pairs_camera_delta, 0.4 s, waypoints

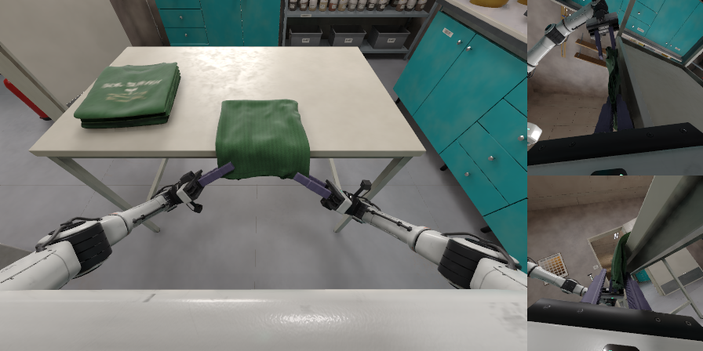R 104 -3 586, -86 -48 -17, 1 -36 93, 41. L -104 -29 589, 87 -45 -22, 2 -42 91, 8. Base. Head 0 55. Camera 1225, 0 -57 -82

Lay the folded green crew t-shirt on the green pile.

R: position x=+0 y=-5 z=+2 rotation rx=+1.8 ry=-0.1 rz=+0.0 grip=+22 | L: position x=+0 y=+0 z=+0 rotation rx=+0.0 ry=-0.1 rz=+0.0 grip=-1 | base forward=+0 left=+0 turn_left=+0.0
